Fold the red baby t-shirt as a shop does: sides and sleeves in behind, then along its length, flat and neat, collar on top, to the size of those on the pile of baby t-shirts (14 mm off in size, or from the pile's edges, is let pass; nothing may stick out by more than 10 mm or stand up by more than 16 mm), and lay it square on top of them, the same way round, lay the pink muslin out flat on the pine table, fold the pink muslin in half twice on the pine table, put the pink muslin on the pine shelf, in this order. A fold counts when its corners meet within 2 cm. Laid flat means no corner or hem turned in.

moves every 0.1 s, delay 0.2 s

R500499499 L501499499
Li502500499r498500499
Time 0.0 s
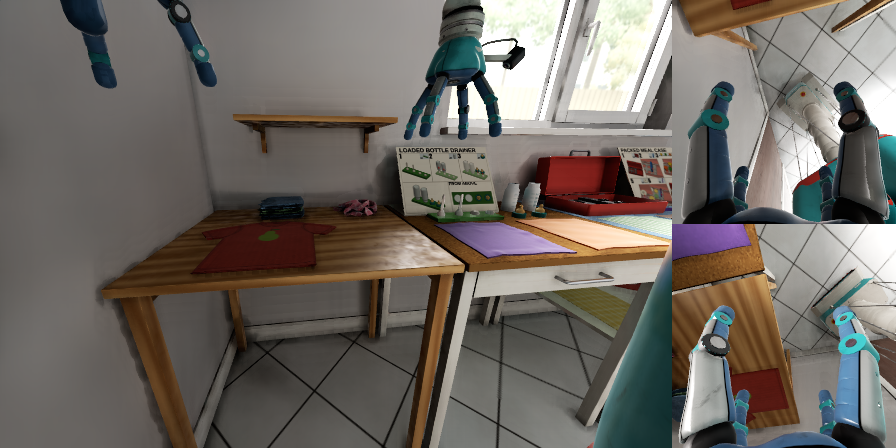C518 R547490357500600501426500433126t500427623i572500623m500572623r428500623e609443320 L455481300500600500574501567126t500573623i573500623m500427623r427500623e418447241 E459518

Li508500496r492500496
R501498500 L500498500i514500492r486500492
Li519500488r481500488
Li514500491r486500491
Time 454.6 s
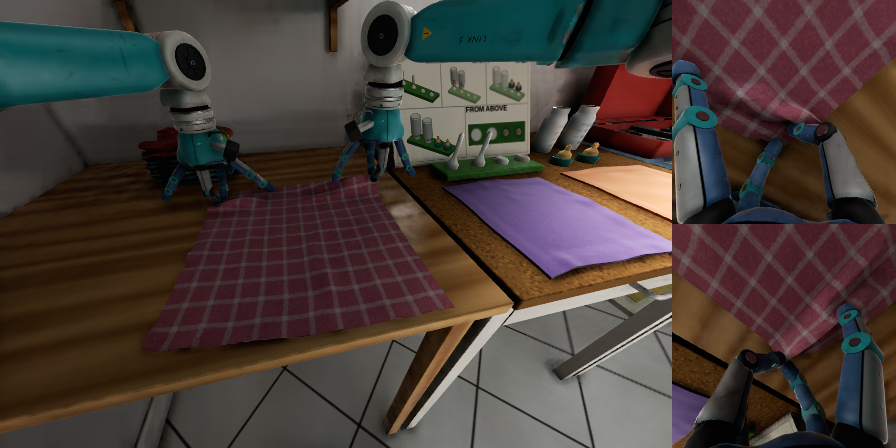C537 R518546357499600505483495598000t500493621i575500622m500504619r419500620e578489313 L443554346501600497516496401014t500515623i596500609m500487622r404500609e418495279 E489537

L500494500m500494502
L500490499t500507500m500489502
L500489499502500501500t500511499m500487500
L501491499504500501500m500492499
L500494499t500505500
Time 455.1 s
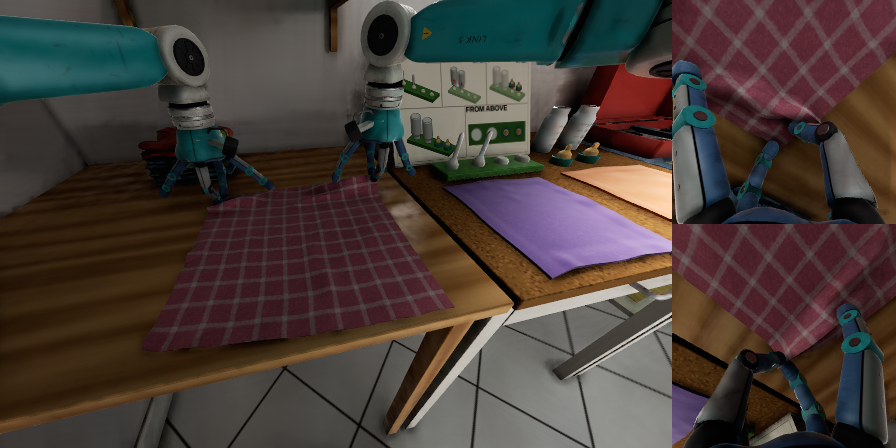C537 R518546357499600505483495598000t500493621i575500622m500504619r419500620e578489313 L443553346501600496516496401023t500518624i596500609m500481624r404500608e418495279 E489537

hold
hold
L501498499
hold
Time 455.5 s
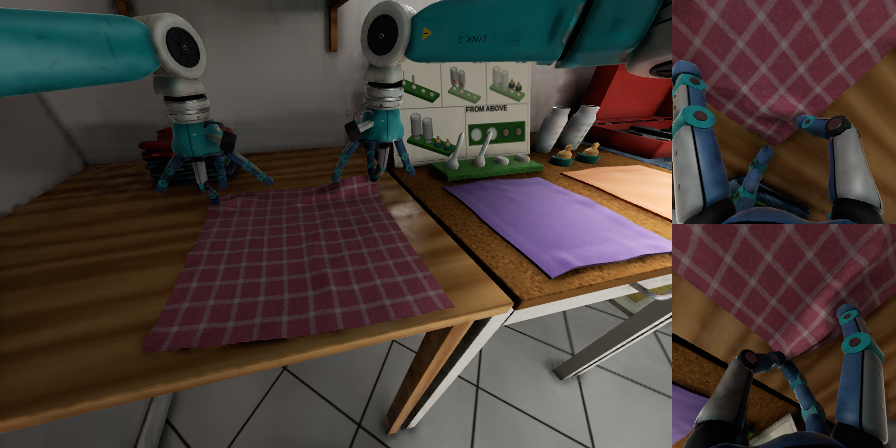C537 R518546357499600505483495598000t500493621i575500622m500504619r419500620e578489313 L443550346500600500516500401040t500527623i596500609m500473623r404500608e416495279 E489537

hold
L505502500
L509505500
L508506500
L503506500
L500505499
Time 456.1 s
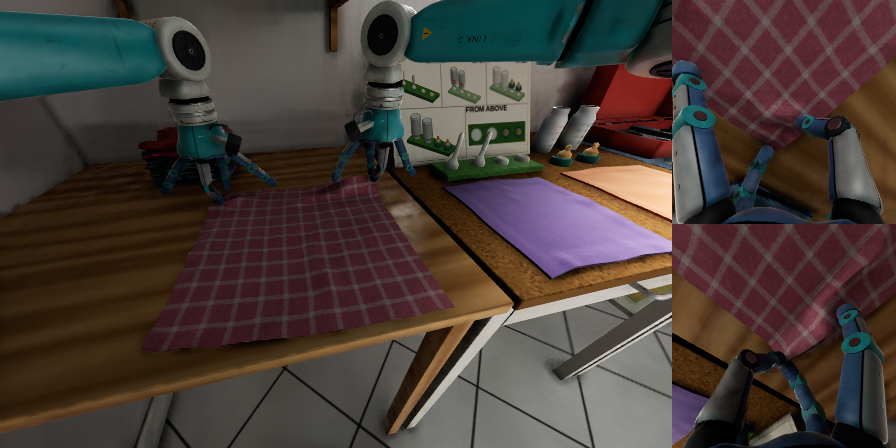C537 R518546357499600505483495598000t500493621i575500622m500504619r419500620e578489313 L445552346500600500516500401040t500527623i596500609m500473623r404500608e417495279 E489537

L500504499
hold
hold
hold
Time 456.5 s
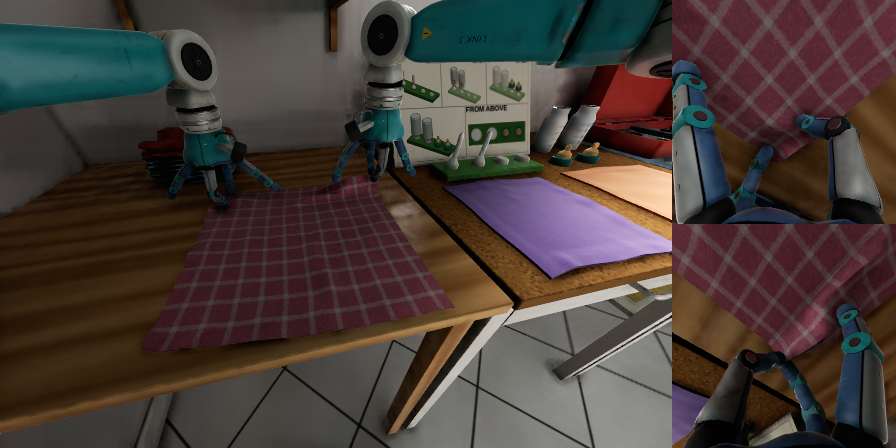C537 R518546357499600505483495598000t500493621i575500622m500504619r418500620e578489313 L446554346500600500516500401040t500527623i596500609m500473623r404500608e419496279 E489537

L500500498t500499500m500501500
L500501496t500495498i498500502m500506498r502500502
L500501495t500495498i495500504m500507498r505500504
L500501496t500496499i495500504r505500504
L500500497i495500504r505500504
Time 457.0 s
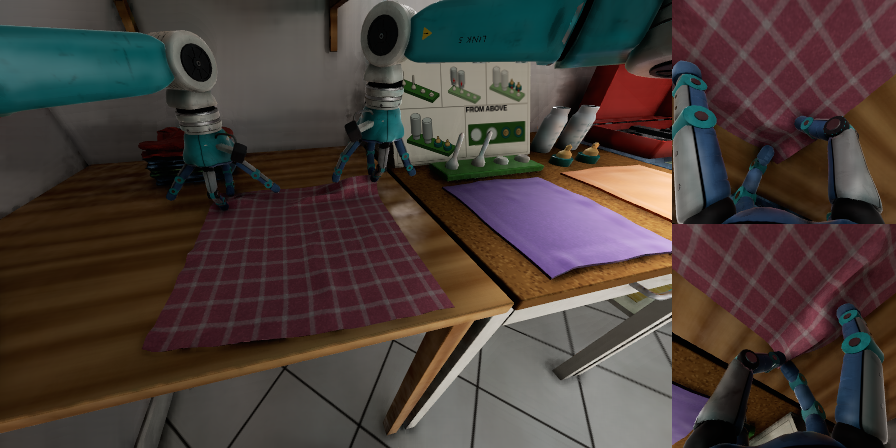C537 R518546357499600505483495598000t500493621i575500622m500504619r418500620e578489313 L446554345500600500516500401034t500524622i595500609m500476622r405500609e418497279 E489537

Lt500498500i495500504m500502500r505500504
Li495500504m500502500r505500504
Lt500499500r506500504
Lt500499500i499500501m500502500r504500502
